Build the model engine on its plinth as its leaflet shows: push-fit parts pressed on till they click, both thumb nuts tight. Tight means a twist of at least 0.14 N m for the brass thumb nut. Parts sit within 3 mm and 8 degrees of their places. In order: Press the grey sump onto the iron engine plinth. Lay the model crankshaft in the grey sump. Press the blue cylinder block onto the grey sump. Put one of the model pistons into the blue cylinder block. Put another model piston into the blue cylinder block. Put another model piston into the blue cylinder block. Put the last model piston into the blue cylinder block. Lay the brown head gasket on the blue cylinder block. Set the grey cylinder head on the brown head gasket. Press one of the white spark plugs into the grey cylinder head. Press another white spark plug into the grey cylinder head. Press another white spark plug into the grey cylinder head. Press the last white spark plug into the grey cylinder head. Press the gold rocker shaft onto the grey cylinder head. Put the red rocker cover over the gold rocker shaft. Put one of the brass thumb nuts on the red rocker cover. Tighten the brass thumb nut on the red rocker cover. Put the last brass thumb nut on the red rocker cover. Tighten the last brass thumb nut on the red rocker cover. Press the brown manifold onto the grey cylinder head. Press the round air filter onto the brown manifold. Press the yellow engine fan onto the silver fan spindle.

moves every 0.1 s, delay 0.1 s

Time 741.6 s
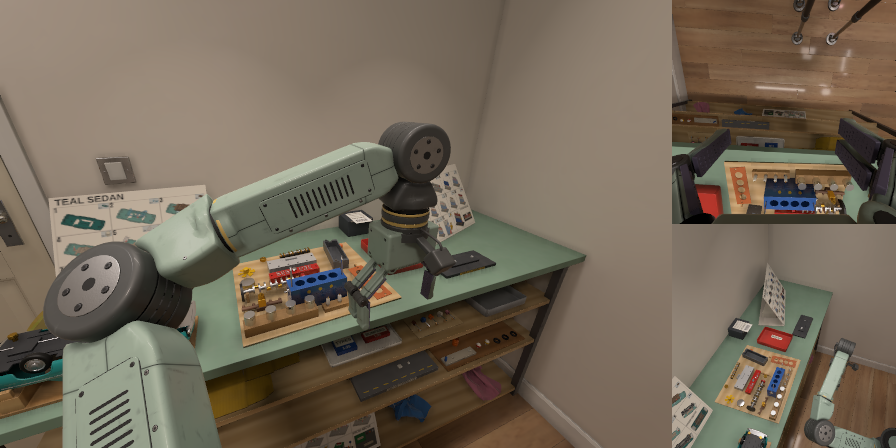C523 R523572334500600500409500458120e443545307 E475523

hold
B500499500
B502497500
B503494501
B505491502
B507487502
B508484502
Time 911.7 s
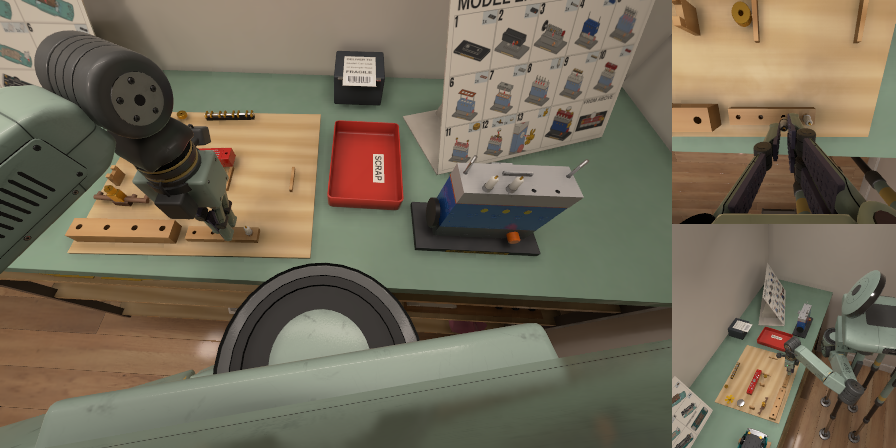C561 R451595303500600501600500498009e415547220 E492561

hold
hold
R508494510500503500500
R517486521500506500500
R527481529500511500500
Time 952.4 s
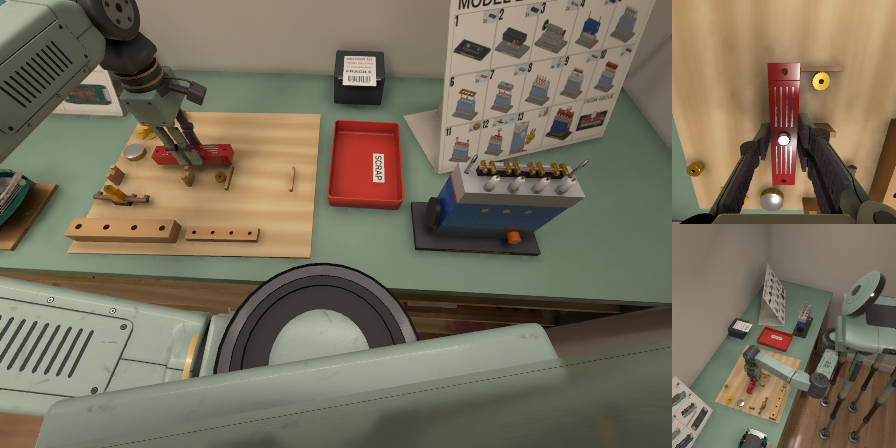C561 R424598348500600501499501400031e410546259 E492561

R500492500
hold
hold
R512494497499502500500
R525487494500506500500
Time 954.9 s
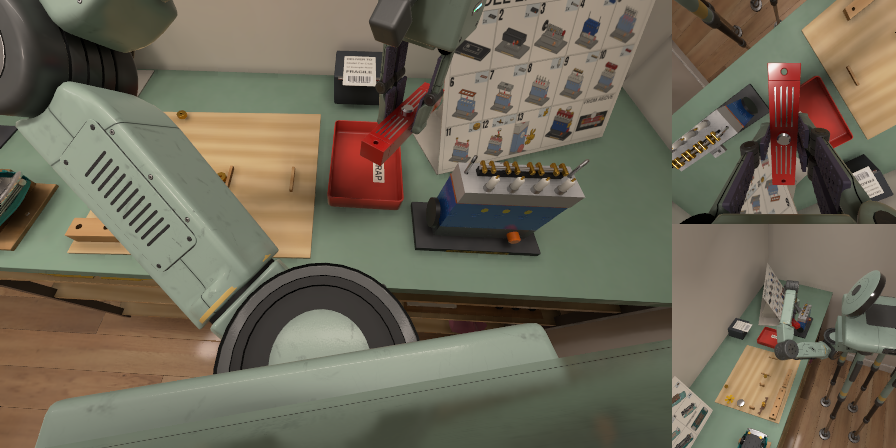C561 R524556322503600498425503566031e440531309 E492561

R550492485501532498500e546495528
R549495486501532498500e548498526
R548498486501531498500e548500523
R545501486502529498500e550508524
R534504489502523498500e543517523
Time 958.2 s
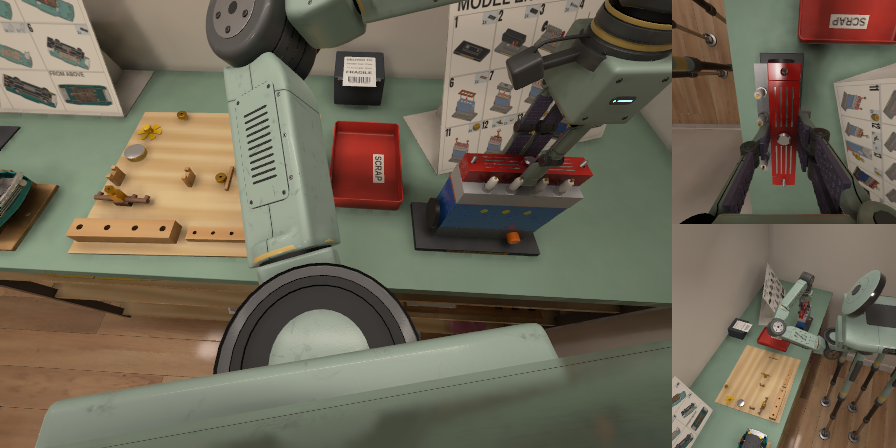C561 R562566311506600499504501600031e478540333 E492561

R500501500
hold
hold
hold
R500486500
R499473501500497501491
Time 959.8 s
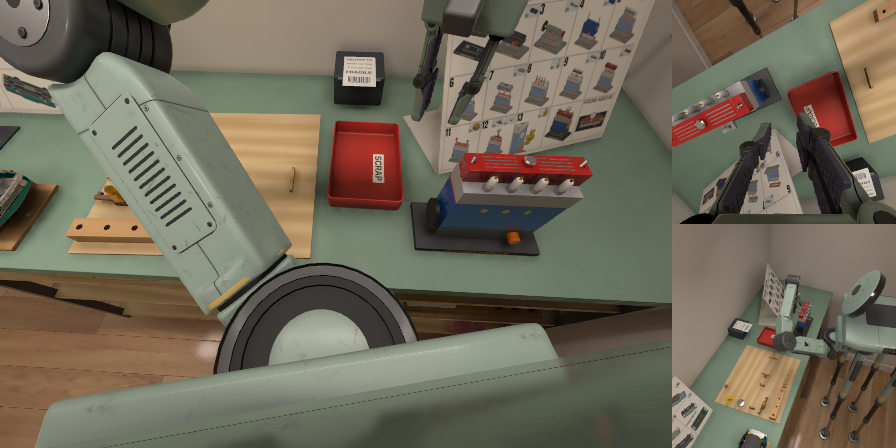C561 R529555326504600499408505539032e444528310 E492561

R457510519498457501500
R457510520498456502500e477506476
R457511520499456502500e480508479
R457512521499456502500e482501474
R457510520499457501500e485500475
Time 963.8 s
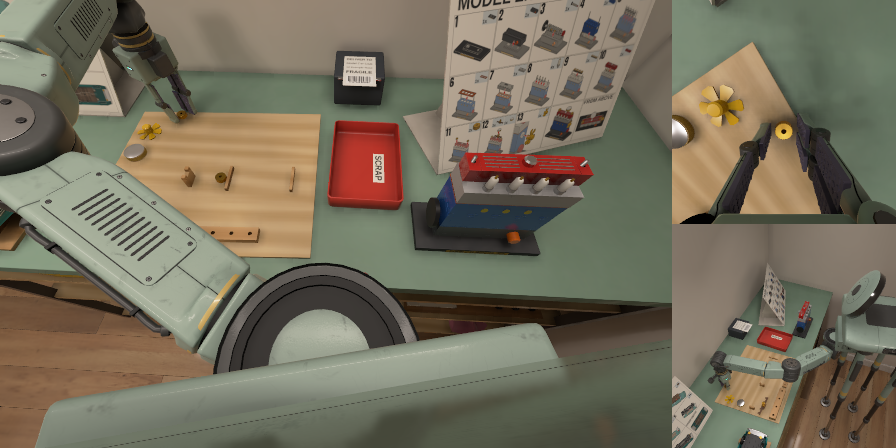C561 R405604385500600500551500586032e422548296 E492561

hold
hold
hold
hold
hold
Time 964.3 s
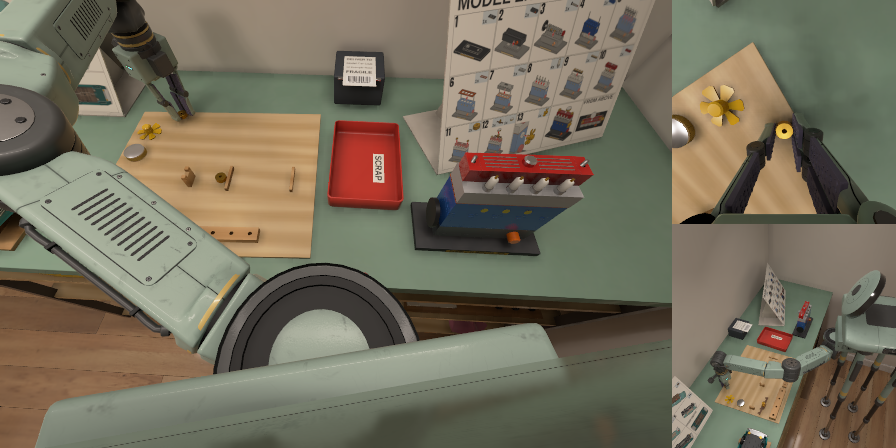C561 R405604385500600500551500586021e422548296 E492561

hold
hold
R501499500
R501493500
R500485500
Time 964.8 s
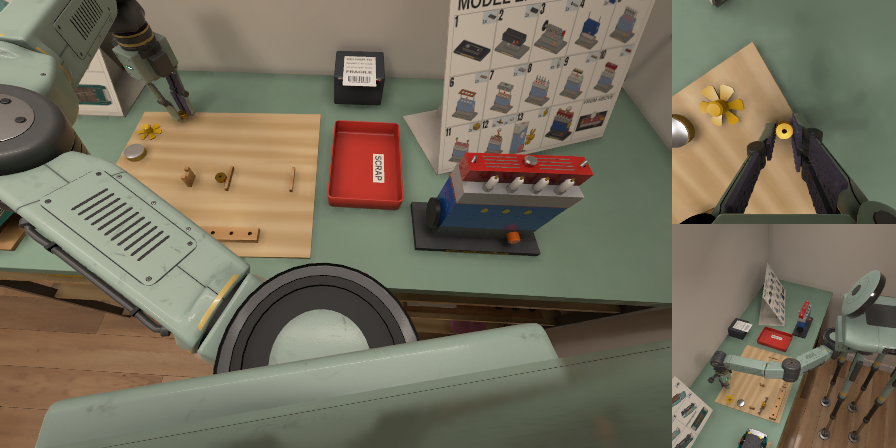C561 R405604385500600500551500586020e422548296 E492561

R500483500
R500487500
R500493500
R500497500
hold
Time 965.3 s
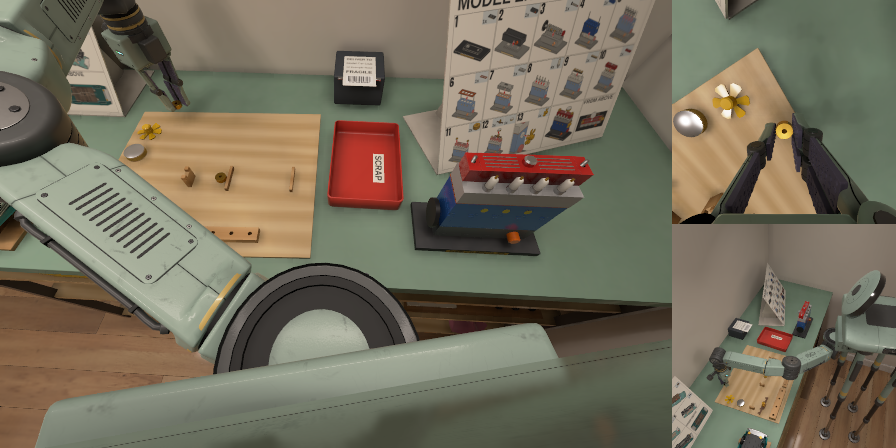C561 R405597385500600500551500586020e423545296 E492561

hold
R510491497
R523483493
R537480491500499500500
R547483492
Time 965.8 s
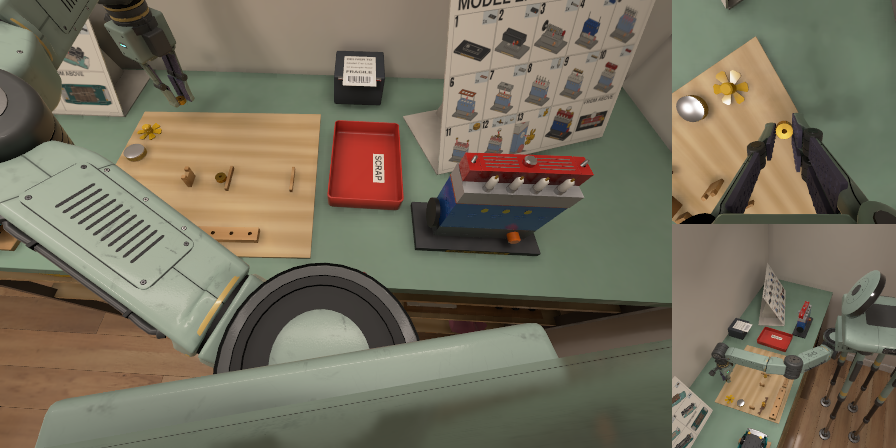C561 R412592383499600501551500586020e423542294 E492561

R552487494499499499500e501492495
R555489495499499499500e501498500
R554491495e503497502
R555491495500499499500e506494506
R555492496500498499500e505502510
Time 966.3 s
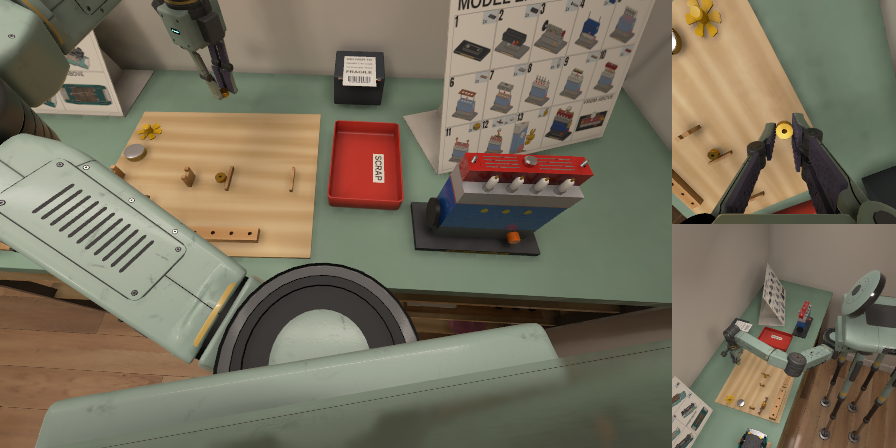C561 R440585380499600501550500587020e424536291 E492561

R555492496e506503513
R555493495499499499500
R556492494
R555492493500499500500e511502517
R554492491e511505518
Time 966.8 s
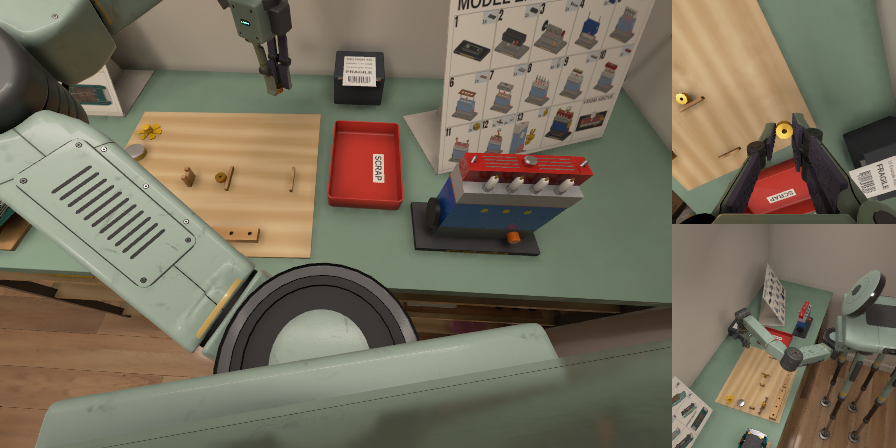C561 R468582378500600500548500588020e429534297 E492561

R552493489500499499500
R551491488
R553490485500499499500e517496517
R551490483500498500500e516503520
R548490479
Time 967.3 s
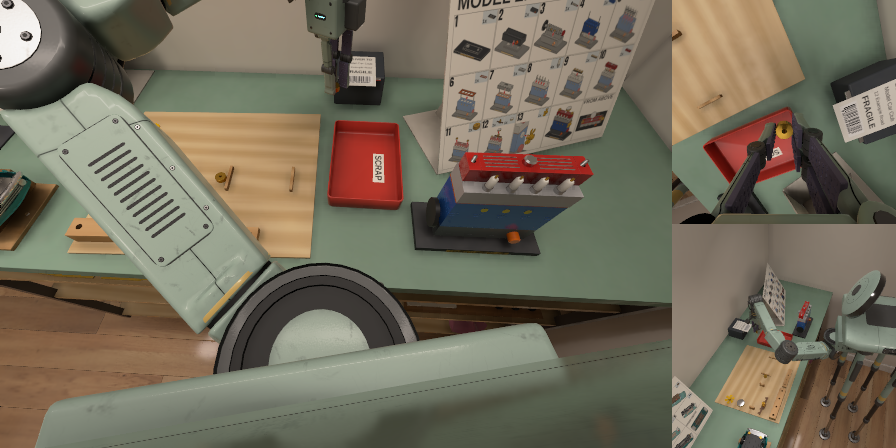C561 R500576370500600501546499589020e436533306 E492561

R548488476499499499500
R546487472e518495512
R543487469500499500500e518501515
R539486465500499500500e517495510
R536484461
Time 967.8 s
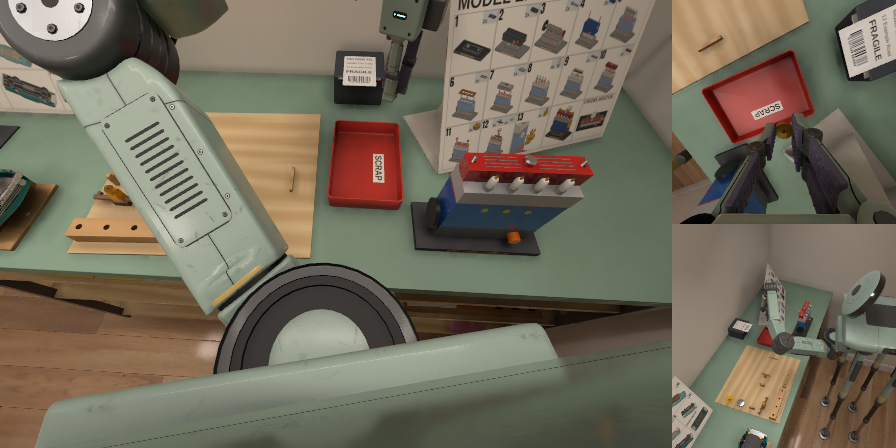C561 R525570355499600501544499590020e446531314 E492561

R533483458e516491505
R529484455e515497508
R523484453e513493503
R518483452e511485496
R514484452e508483492
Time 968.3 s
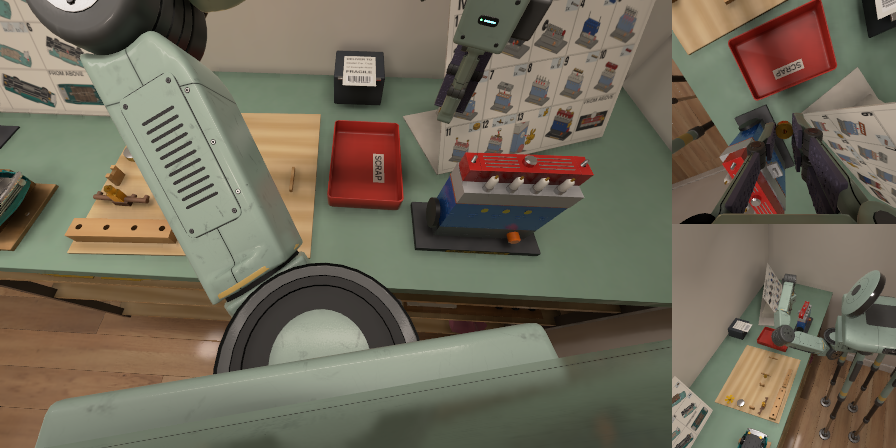C561 R541561331500600501543499590020e455526316 E492561

R511486454e506484491
R506490464e504489493
R502495476e501494496
R500501487
R500505496
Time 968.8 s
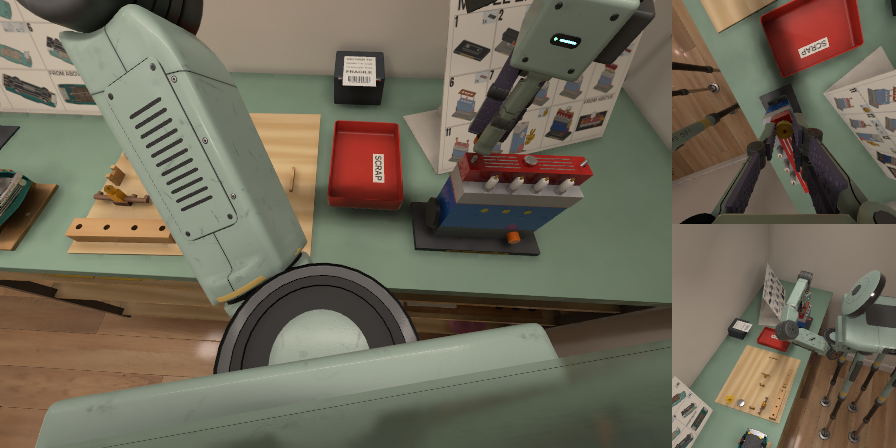C561 R545555312500600501543499590020e458518312 E492561

R500506500
R500504500
R500502500
hold
hold
hold
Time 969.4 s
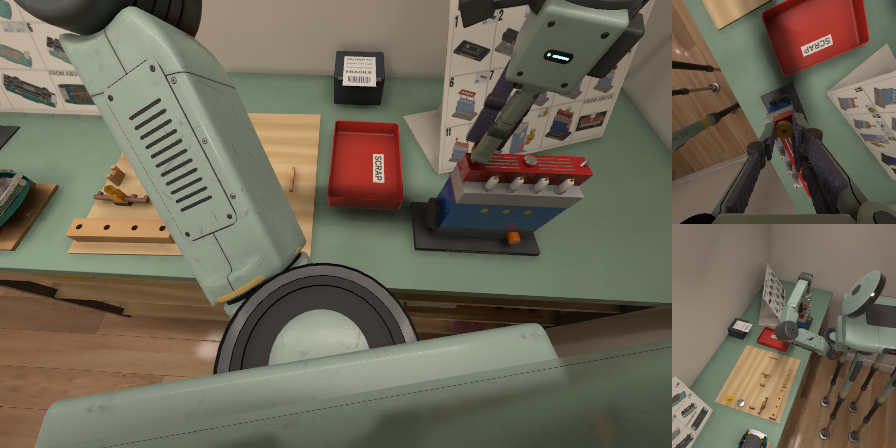C561 R545558311500600501543500590020e457519313 E492561

hold
R500501500500499500500
R499502501
R499504501
R500505500
R500505500
R500504500
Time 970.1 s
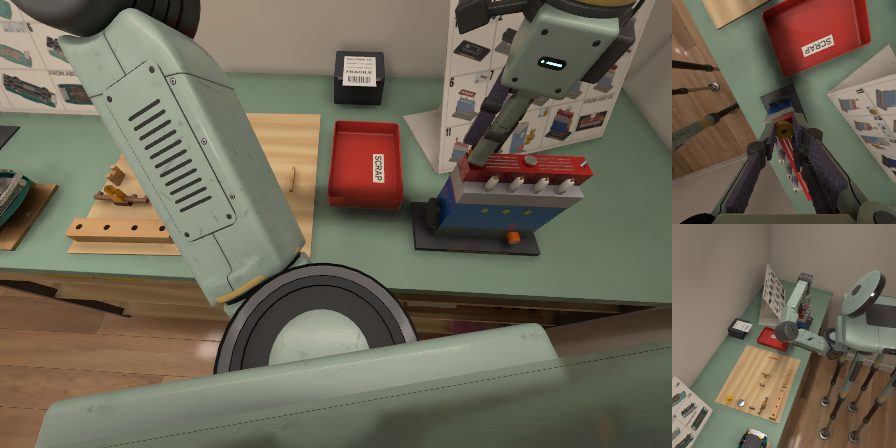C561 R545559312500600501543500590020e457519313 E492561

R500503500
hold
hold
R500501500500523500500
R500501500500545500500e509530528
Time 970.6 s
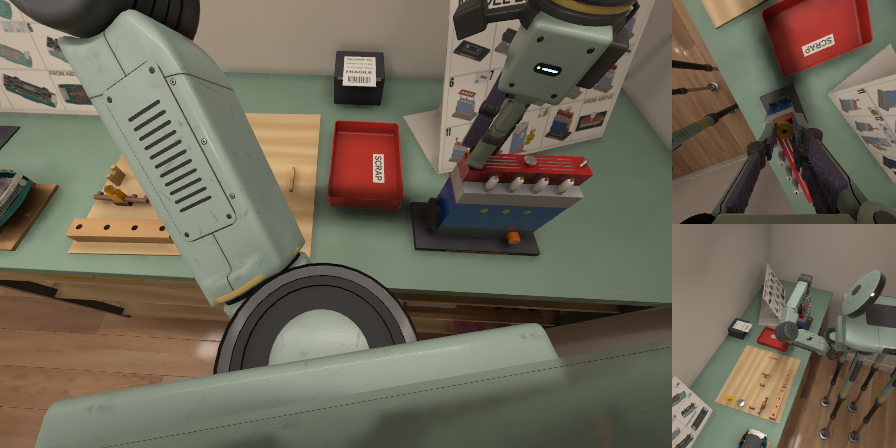C561 R545560312500600501547499588020e457520313 E492561

R500501500499552500500
R500501500499554500500
R500501500500553500500e511522517
R500501500500554500500e506512509
R500501500500554500500e501504502
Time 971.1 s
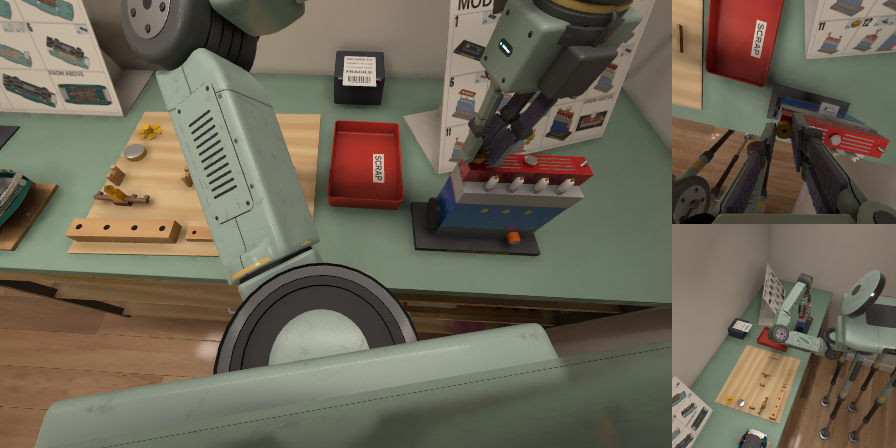C561 R544560312500600500600500509020e462534326 E492561

R500501499500553500500e499499499
R500501499500554500500e501501501
R500501499500554500500e501501501
R500501499500553500500e499499499
R500501499500554500500e500500500
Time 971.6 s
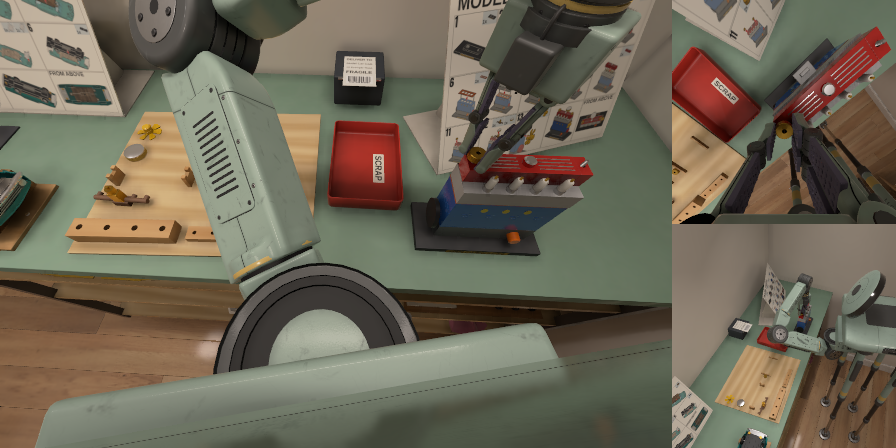C561 R544560312500600500561500420020e463535326 E492561

R500501499500553500500e501502501
R500501499500553500500e500499499
R500501499500554500500e501500500
R500501499500554500500e500500500
R500501499500554500500e499497498
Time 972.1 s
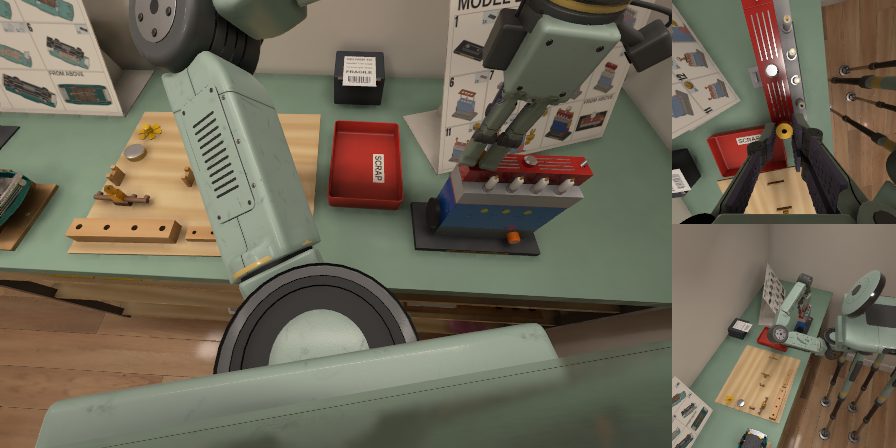C561 R544560312500600500465500406020e463536326 E492561

R500501499500554500500e501500500
R500501499500554500500e502502501
R500501499500554500500e500499499
R500501499500553500500e500499500
R499501499500554500500e500500500
